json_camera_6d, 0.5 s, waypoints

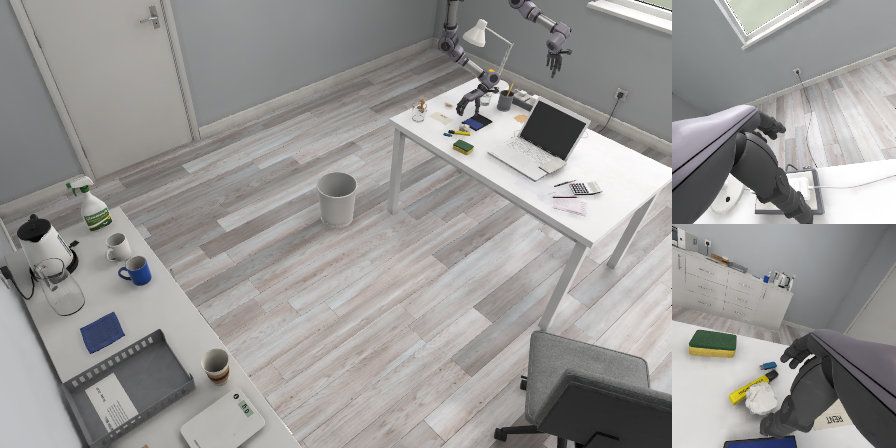R 731 -608 2817, -14 90 42, -94 1 -33, 79, tips 15 0 124, 25 94 125, 5 94 125, -15 94 122, -38 93 108. L 1222 -846 2845, 5 81 59, -50 53 -68, 96, tips 15 12 123, 26 -105 124, 5 -106 125, -16 -106 122, -40 -102 103. Base. Camera 2336, 0 -72 -69
{"right": {"position": [0.731, -0.608, 2.817], "rotation": [0.301, 0.445, -0.843, -0.944, 0.013, -0.330], "gripper": 0.079, "thumb": [0.015, 0.000, 0.124], "index": [0.025, 0.094, 0.125], "middle": [0.005, 0.094, 0.125], "ring": [-0.015, 0.094, 0.122], "little": [-0.038, 0.093, 0.108]}, "left": {"position": [1.222, -0.846, 2.845], "rotation": [0.864, 0.258, -0.434, -0.501, 0.531, -0.683], "gripper": 0.096, "thumb": [0.015, 0.012, 0.123], "index": [0.026, -0.105, 0.124], "middle": [0.005, -0.106, 0.125], "ring": [-0.016, -0.106, 0.122], "little": [-0.040, -0.102, 0.103]}, "base": [0.000, 0.000, 0.000]}

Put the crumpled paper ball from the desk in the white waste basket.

{"right": {"position": [0.721, -0.547, 2.847], "rotation": [0.301, 0.446, -0.843, -0.944, 0.014, -0.330], "gripper": 0.079, "thumb": [0.015, 0.000, 0.124], "index": [0.025, 0.094, 0.125], "middle": [0.005, 0.094, 0.125], "ring": [-0.015, 0.094, 0.122], "little": [-0.038, 0.093, 0.108]}, "left": {"position": [1.222, -0.846, 2.844], "rotation": [0.864, 0.258, -0.433, -0.501, 0.531, -0.683], "gripper": 0.096, "thumb": [0.015, 0.012, 0.123], "index": [0.026, -0.105, 0.124], "middle": [0.005, -0.106, 0.125], "ring": [-0.016, -0.106, 0.122], "little": [-0.040, -0.102, 0.103]}, "base": [0.000, -0.001, 0.000]}
